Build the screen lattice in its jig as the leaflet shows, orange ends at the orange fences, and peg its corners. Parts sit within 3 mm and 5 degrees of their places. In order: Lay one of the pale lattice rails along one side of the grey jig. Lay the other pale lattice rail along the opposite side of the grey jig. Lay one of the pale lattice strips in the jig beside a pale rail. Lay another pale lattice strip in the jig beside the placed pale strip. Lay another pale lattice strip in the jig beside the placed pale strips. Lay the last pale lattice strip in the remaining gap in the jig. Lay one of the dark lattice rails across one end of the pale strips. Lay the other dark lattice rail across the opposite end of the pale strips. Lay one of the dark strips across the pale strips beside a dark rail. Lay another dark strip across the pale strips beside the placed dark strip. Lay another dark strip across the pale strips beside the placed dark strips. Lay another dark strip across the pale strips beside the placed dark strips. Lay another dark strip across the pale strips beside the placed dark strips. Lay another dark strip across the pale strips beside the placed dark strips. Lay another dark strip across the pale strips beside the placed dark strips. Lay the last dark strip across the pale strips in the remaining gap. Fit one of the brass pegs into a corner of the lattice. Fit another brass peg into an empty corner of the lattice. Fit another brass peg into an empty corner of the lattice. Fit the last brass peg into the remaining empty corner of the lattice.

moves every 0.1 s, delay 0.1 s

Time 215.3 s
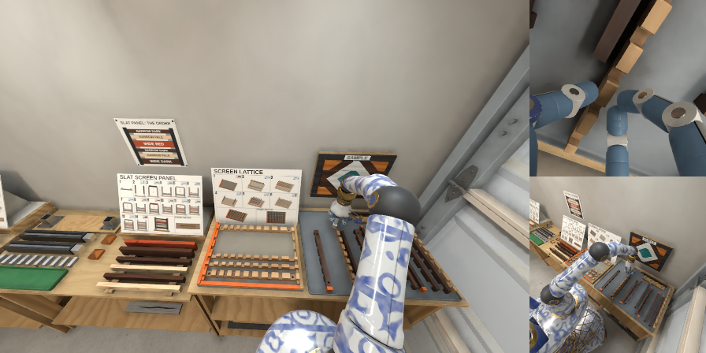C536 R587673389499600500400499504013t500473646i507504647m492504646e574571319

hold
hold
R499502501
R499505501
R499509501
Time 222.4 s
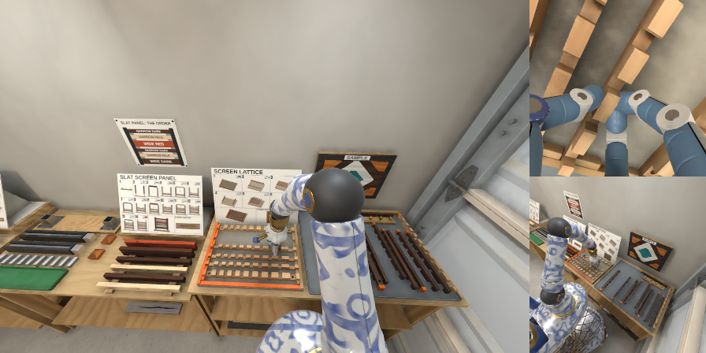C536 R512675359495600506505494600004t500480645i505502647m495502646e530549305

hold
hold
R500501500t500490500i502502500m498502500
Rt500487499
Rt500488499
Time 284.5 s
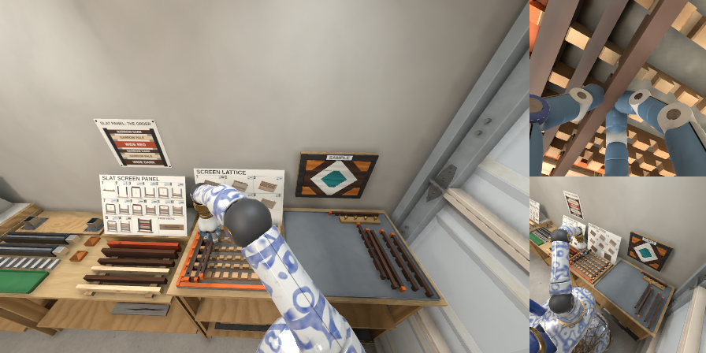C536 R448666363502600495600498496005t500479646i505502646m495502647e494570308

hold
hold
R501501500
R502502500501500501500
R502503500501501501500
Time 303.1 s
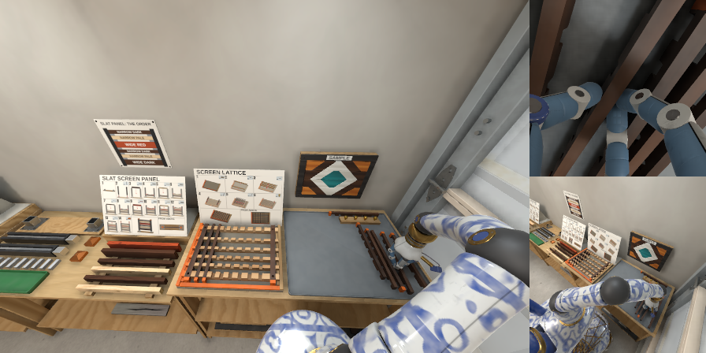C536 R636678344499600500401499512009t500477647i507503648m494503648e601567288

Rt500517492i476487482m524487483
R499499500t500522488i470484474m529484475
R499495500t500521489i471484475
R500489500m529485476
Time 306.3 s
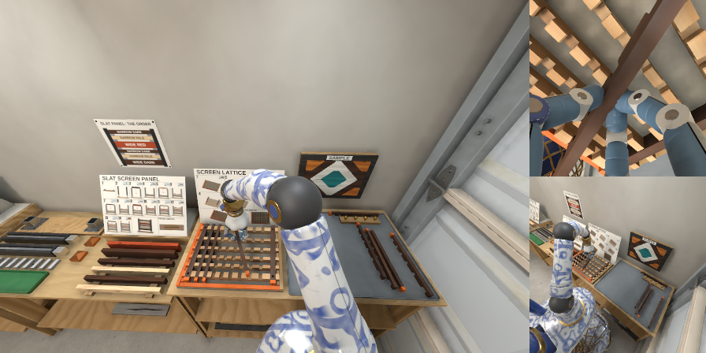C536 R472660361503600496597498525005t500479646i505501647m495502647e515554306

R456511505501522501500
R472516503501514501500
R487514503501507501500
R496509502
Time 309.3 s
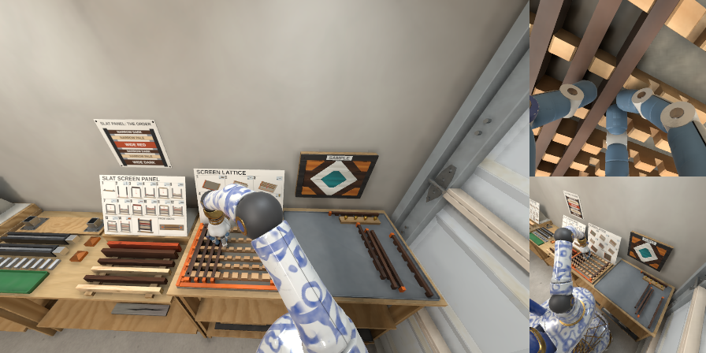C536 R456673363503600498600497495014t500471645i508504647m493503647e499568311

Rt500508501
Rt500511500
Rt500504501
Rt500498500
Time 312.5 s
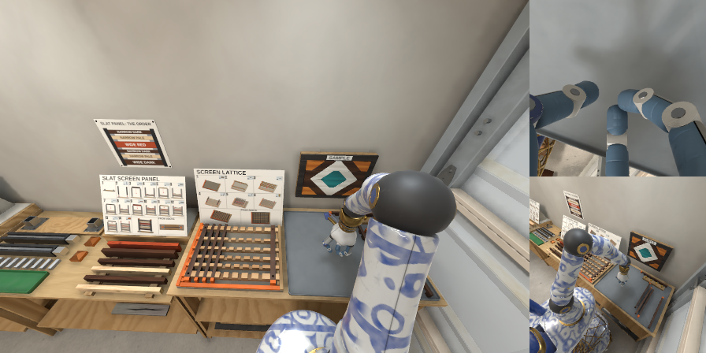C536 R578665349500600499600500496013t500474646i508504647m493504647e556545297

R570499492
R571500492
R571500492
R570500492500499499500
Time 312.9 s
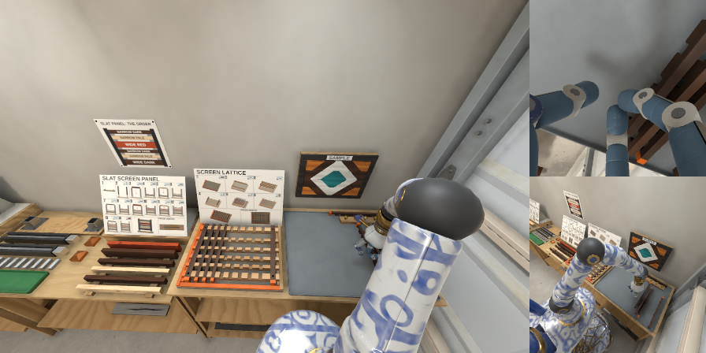C536 R612665346500600499600500496013t500474646i508504647m493504647e573552298

R570501492e539523500
R568504492e540527499
R564511492501500500500e538531502
R555517494e534533504
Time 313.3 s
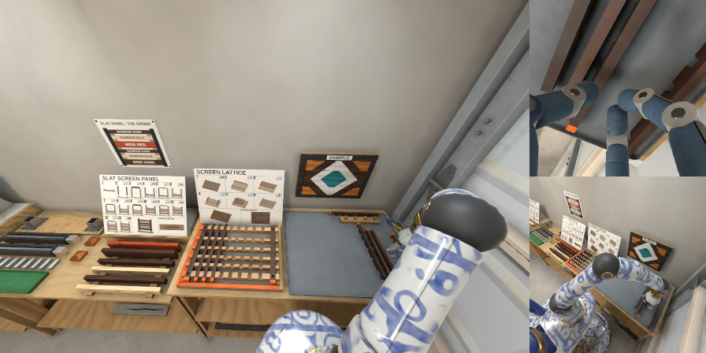C536 R638666343499600499600501497013t500474646i508504647m493504647e586559298

R537516497
R519511499
R507505500
R502502500
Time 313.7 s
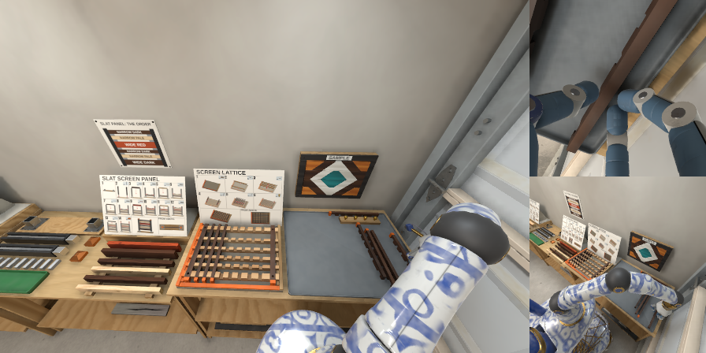C536 R655672341499600500600501497013t500474646i508504647m493504647e596571300

hold
hold
hold
hold
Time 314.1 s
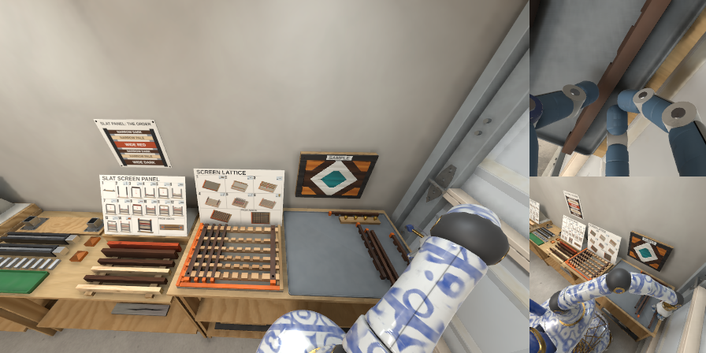C536 R655673341499600500600501497013t500474646i508504647m493504647e597571300

R499500500
hold
R499500500
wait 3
R500503500
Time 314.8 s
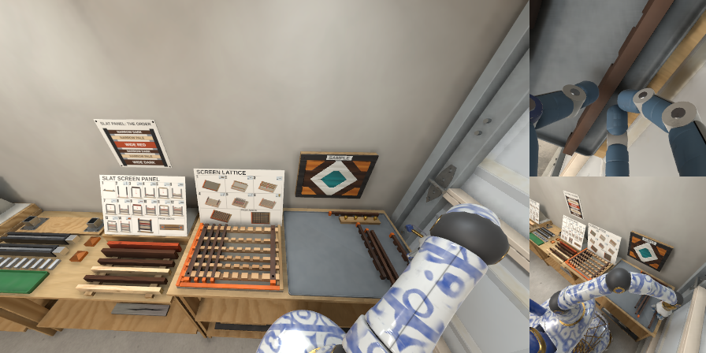C536 R655673341499600500600501497013t500474646i508504647m493504647e597571300

R500506500
R500509500
R501511500
R501510500
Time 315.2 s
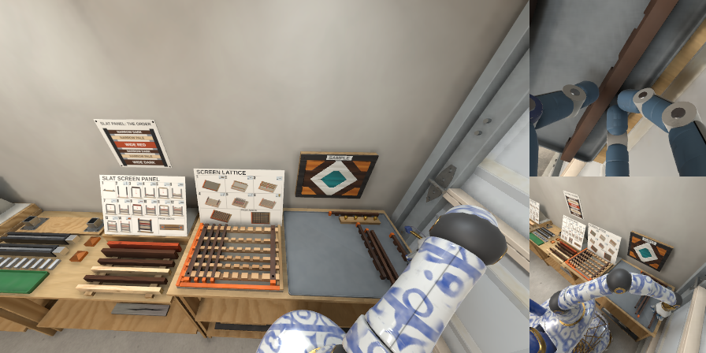C536 R655675341499600500600501497013t500474646i508504647m493504647e597572300

R500508500
hold
hold
hold
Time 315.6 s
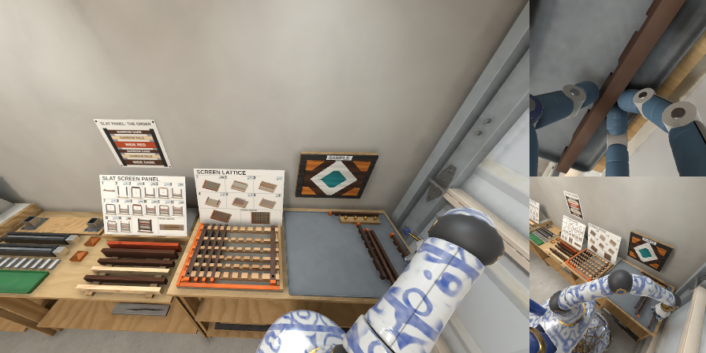C536 R655678341499600500600501496013t500474646i508504647m493504647e598574301

Rt500504500i496498499m504498499
hold
Rt500504500
Rt500501500m503499499
Rt500508497i487493492m513493492
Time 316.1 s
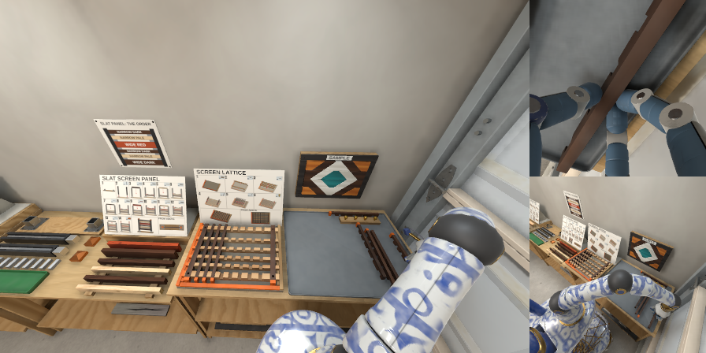C536 R655678341499600500600501497009t500477647i507503648m494503647e598573301

Rt500516492i478488483m522488483
Rt500522489i472485476m528485476
R500499500
R500495500
R500488500500499500500
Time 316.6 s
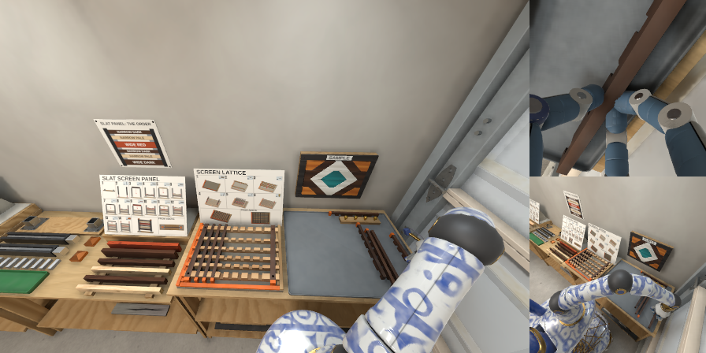C536 R655678341499600500600501497005t500479646i505502646m495502646e598573301

R497474500500498500500
R491462501500496500500
R476461503500490500500
R459470505500482500500
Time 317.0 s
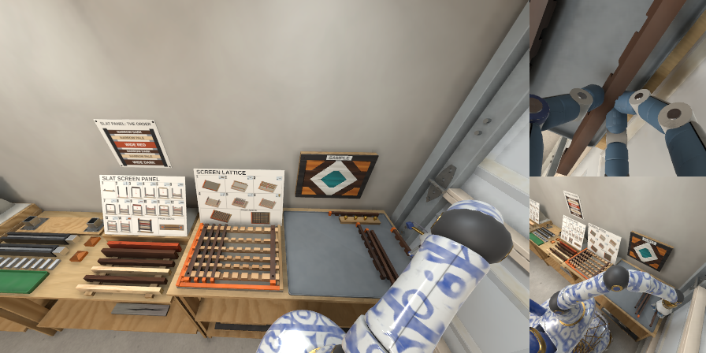C536 R650664342500600501600500504005t500479645i505502646m495502646e592564298

R443483507500474500500
R433494507500469501500
R429499508499468501500
R428500508499468501500
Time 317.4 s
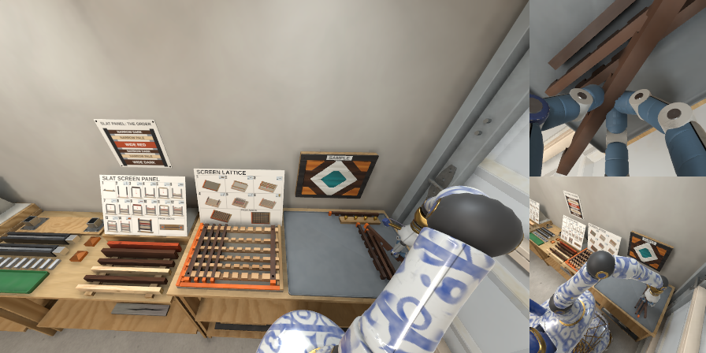C536 R628660344500600501592499539005t500479645i505502646m495502646e582554295

R427500508500467501500e474482490
R429500508500467501500e477486490
R429501509500467501500e478488494
R427501509500467501500e478490496
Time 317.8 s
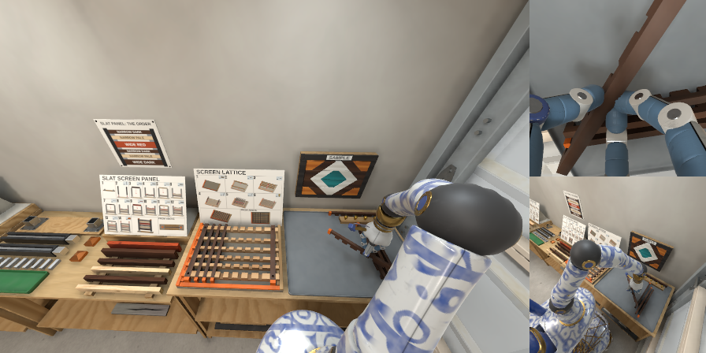C536 R594660348500600502559499581005t500479645i505502646m495502646e567545290

R428500508500467501500
R428500508500467502500
R429500508500468502500
R428500509500467501500
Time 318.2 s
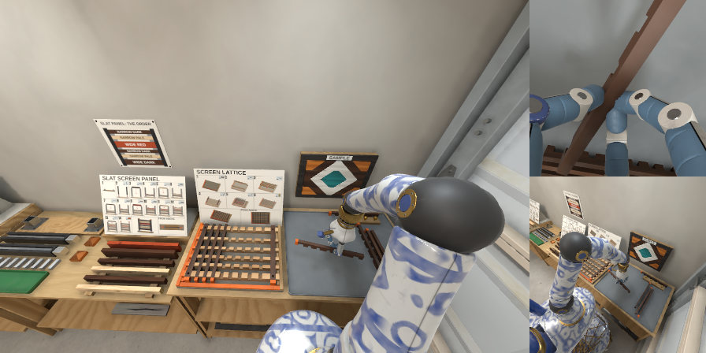C536 R568660350499600502521499598005t500479645i505502646m495502646e560542290

R429500509500467501500
R429500508500468501500
R430500508500468502500
R428500509500467502500
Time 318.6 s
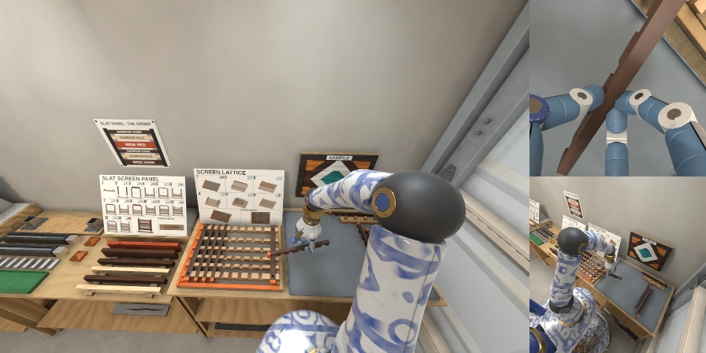C536 R534660354498600501467499595005t500479645i505502646m495502646e551543295

R429500509500467501500
R430500509500468501500
R430500508500468501500e484517528
R429501508500467501500
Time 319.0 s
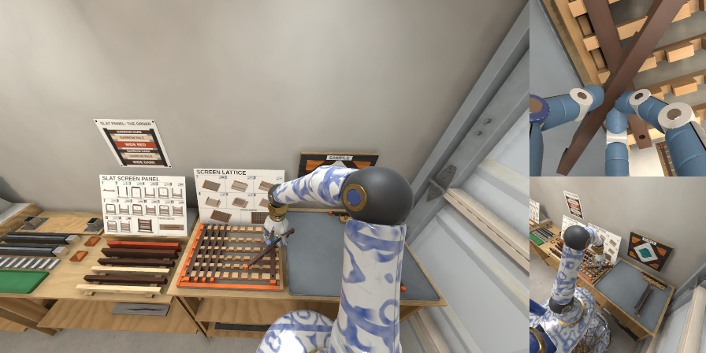C536 R508660357497600499432499573005t500479645i505502646m495502646e546546302

R429501509500468501500
R429501509500468501500
R432501508500469501500
R436503507500470501500
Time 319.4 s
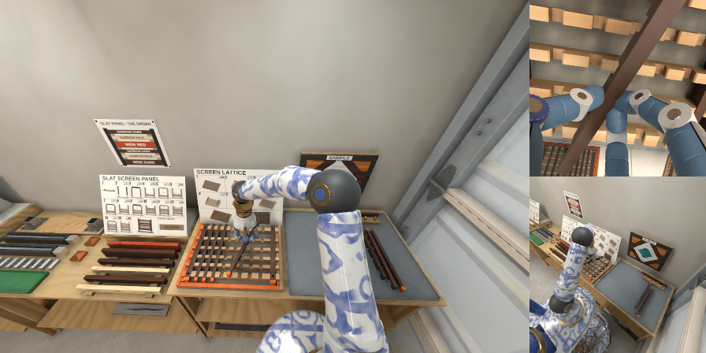C536 R474660361497600496404499528005t500479645i505502646m495502646e532559317

R450510506501477501500
R468516504501485501500
R484515502501493501500
R495510501
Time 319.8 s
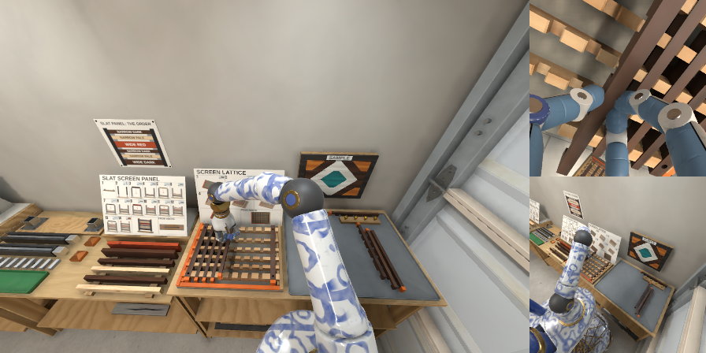C536 R459665362498600496400498504005t500479645i505502646m495502646e523568323

R501505501
hold
hold
hold
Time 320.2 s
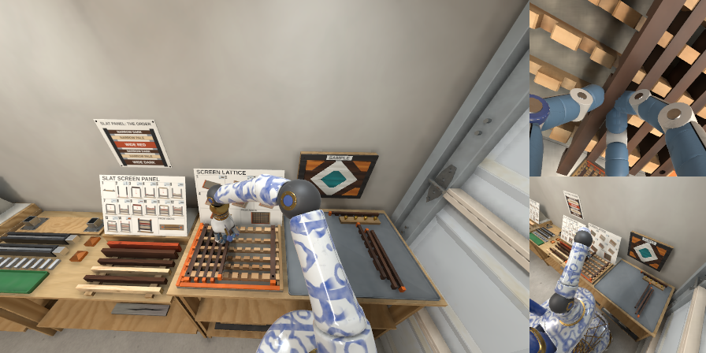C536 R459667362497600497400497504005t500479645i505502646m495502646e522570324

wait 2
R500500500
R499501500501500499500
R499502500502500498500
R500503499
R500504499
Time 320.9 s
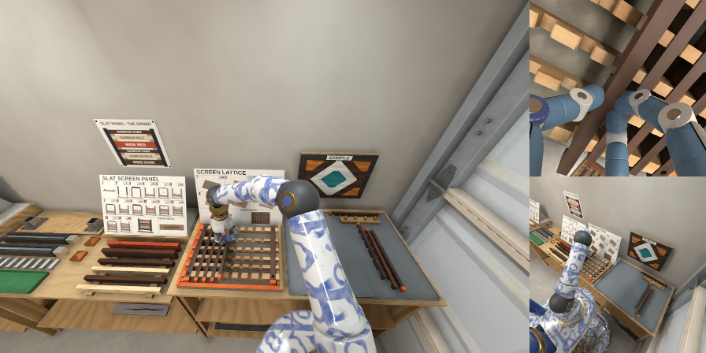C536 R459667363498600498400499504005t500479645i505502646m495502646e521569323

R500505500
R500505500
R500505500
R500505500
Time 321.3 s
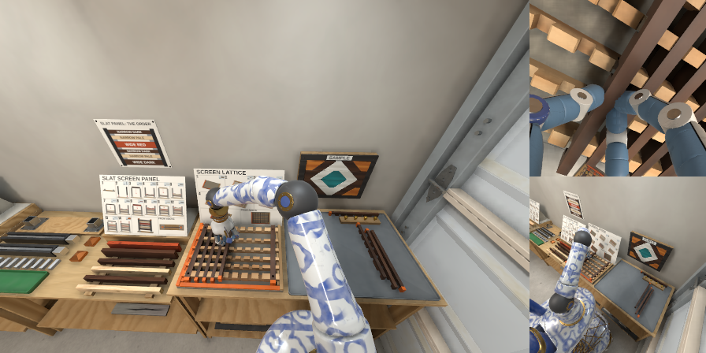C536 R459669362499600498400499504005t500479645i505502646m495502646e520570324

R500505500
R500505500
R500505500
R500504500
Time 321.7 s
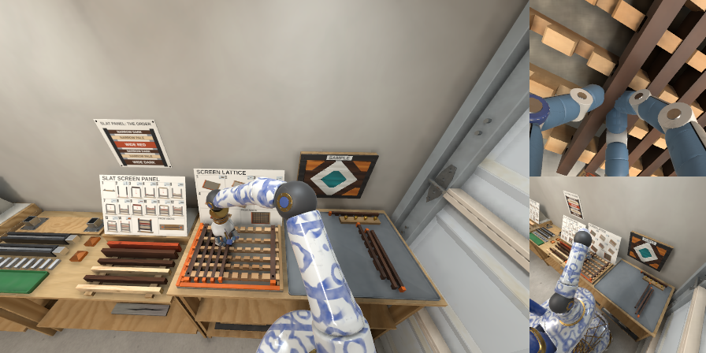C536 R459671362499600498400499504005t500479646i505502646m495502646e520571324

hold
Rm527486478
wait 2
Rt500493500i502502501m498503501
Rt500490500
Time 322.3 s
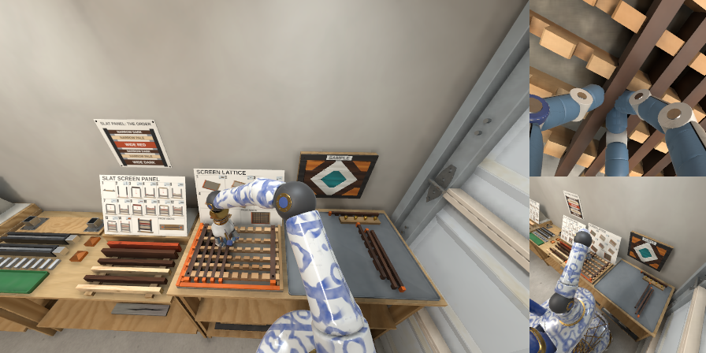C536 R459672362499600498400499504006t500478646i506502646m495502646e520571324

Rt500489499
Rt500495500
Rt500502501
Rt500505501
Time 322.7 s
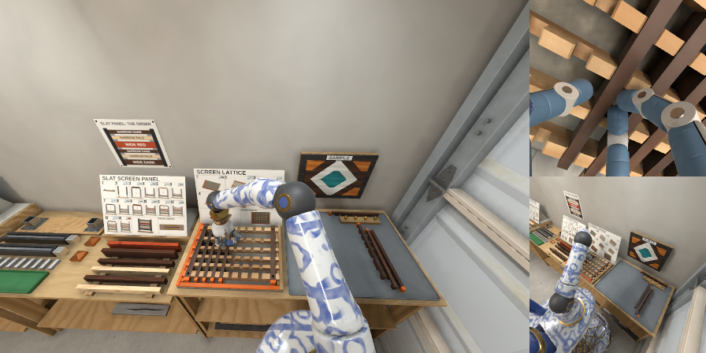C536 R459673362499600498400499504016t500469645i508504647m493504647e520572325

Rt500504501
hold
hold
hold
R499495500
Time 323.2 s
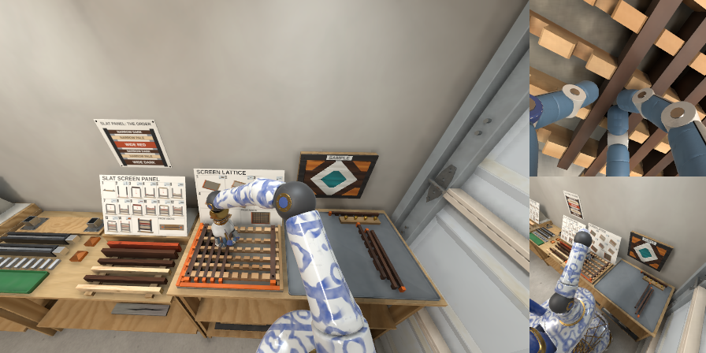C536 R459673362499600498400499504013t500474646i508504647m493504647e520572324

R499489500
R500483500
R503481500
R514486501
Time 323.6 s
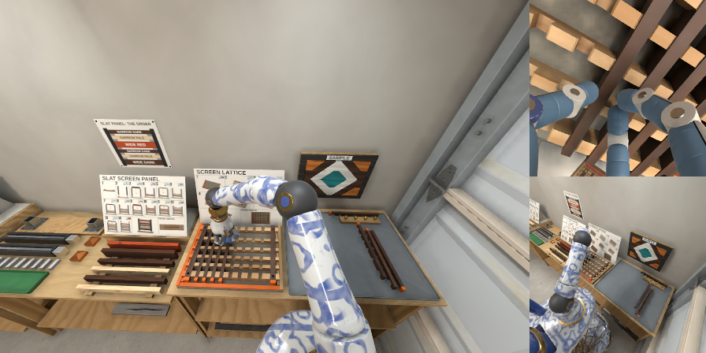C536 R458667363499600499400499504013t500474646i508504647m493504647e520570323

R528494502
R547499504e532487496
R562500505e541484494
R569499505e543484491
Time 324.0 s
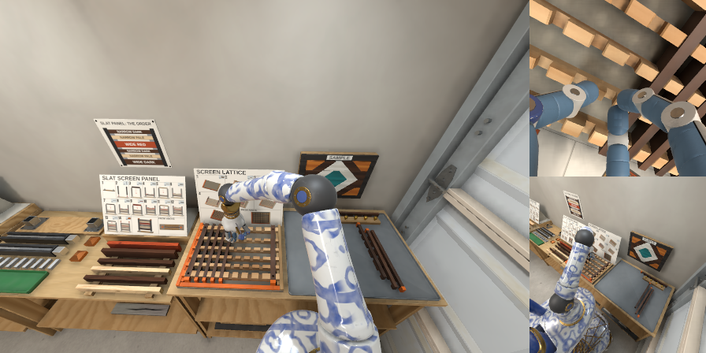C536 R477665364498600499400498504013t500474646i508504647m493504647e533563320

R571499505e542485488
R572500505e540488487
R573500506e538490486
R572500505e536493486
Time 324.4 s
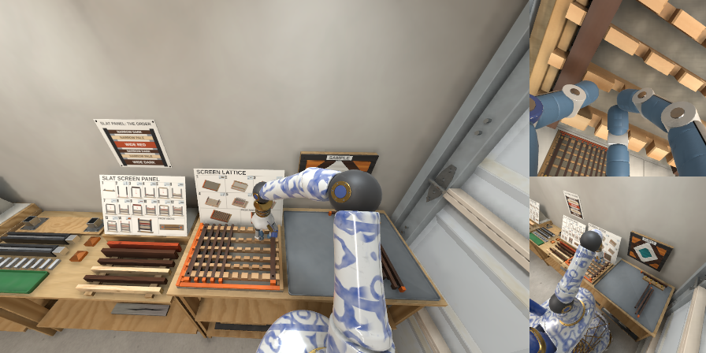C536 R503665366498600499400498504013t500474646i508504647m493504647e547558316

R571500505500500499500e535495486
R571500505
R572500506
R571500506
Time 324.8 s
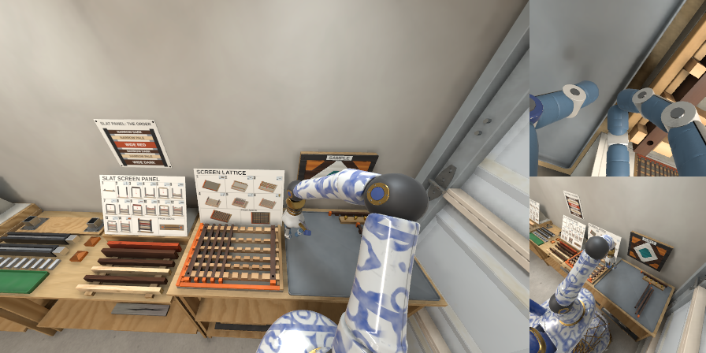C536 R533665369498600499400498504013t500474646i508504647m493504647e562556310

R571500506
R571500506
R572500505500499499500
R571500505
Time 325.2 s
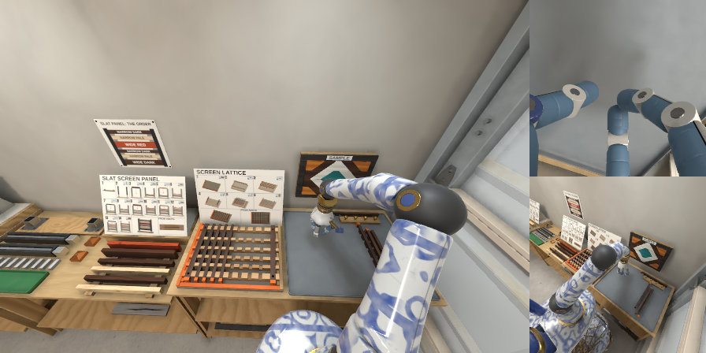C536 R563665372498600499400498504013t500474646i508504647m493504647e575557305

R571500505e530516493
R572501506e530520495
R571504506
R566512505
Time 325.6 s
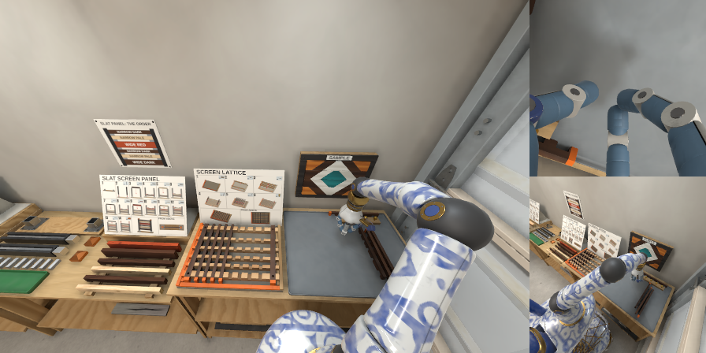C536 R594665374498600500400498503013t500474646i508504647m493504647e588564302

R557519504
R539517504
R521511502
R507505502
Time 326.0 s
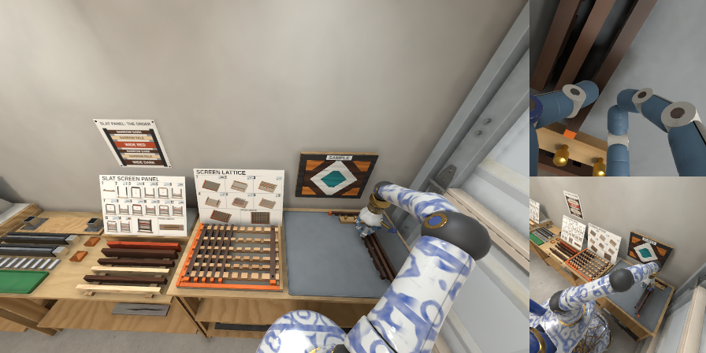C536 R615672376498600499400498503013t500474646i508504647m493504647e597575304

R501502501
hold
hold
R499502500
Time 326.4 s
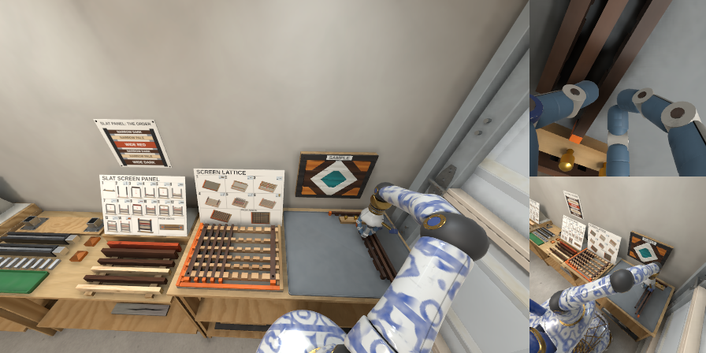C536 R616673376499600500400499503013t500474646i508504647m493504647e597576304

R499505500
R500508500
R500509500
R500509500
